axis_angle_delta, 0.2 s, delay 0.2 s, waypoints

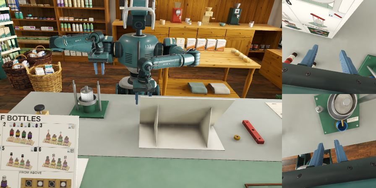R 290 -232 231, 0 0 -100, -1 -100 0, 28. L 495 31 152, 0 0 -100, 0 -100 0, 56. Base. Camera 1399 -2 688, -88 2 -47, 1 100 3

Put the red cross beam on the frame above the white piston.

right position: 0.0 0.0 -0.1; rotation: -0.43 -0.89 -0.13 0.2
left position: 0.1 0.0 0.1; rotation: -0.07 -0.16 0.98 0.8
base: 0.0 4.4 -0.1
